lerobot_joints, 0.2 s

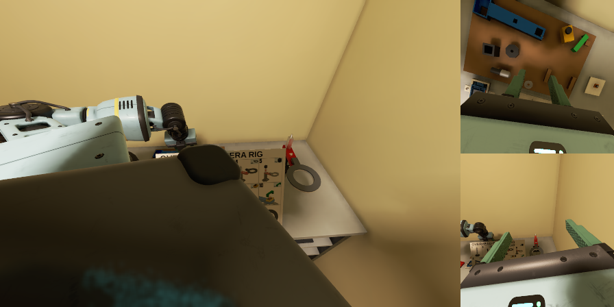R joints 88 33 -22 137 -111 69 22, 379 -63 1371, 52 85 -7, 84 -50 20, 110. L joints 108 121 -104 129 -116 76 80, 218 591 947, 12 28 -95, 92 -38 1, 48. Torso joints 473. Base. Head 57 43. Camera 112 70 1398, 39 61 -69, 84 -54 0
{"right_j1.pos": 87.6, "right_j2.pos": 33.4, "right_j3.pos": -22.3, "right_j4.pos": 137.4, "right_j5.pos": -110.6, "right_j6.pos": 69.3, "right_j7.pos": 22.4, "right_grip.pos": 100, "left_j1.pos": 108.3, "left_j2.pos": 121.1, "left_j3.pos": -104.2, "left_j4.pos": 129.4, "left_j5.pos": -116.5, "left_j6.pos": 76.0, "left_j7.pos": 80.3, "left_grip.pos": 43, "t1.pos": 473.5, "forward.pos": 0.0, "left.pos": 0.0, "turn_left.pos": 0.0, "pan.pos": 57.4, "tilt.pos": 43.3}

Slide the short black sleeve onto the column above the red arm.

{"right_j1.pos": 87.4, "right_j2.pos": 33.4, "right_j3.pos": -22.3, "right_j4.pos": 137.4, "right_j5.pos": -110.6, "right_j6.pos": 69.3, "right_j7.pos": 22.3, "right_grip.pos": 100, "left_j1.pos": 107.2, "left_j2.pos": 128.7, "left_j3.pos": -107.0, "left_j4.pos": 125.7, "left_j5.pos": -116.6, "left_j6.pos": 69.6, "left_j7.pos": 71.2, "left_grip.pos": 43, "t1.pos": 474.0, "forward.pos": 0.0, "left.pos": 0.0, "turn_left.pos": 0.0, "pan.pos": 57.3, "tilt.pos": 43.3}
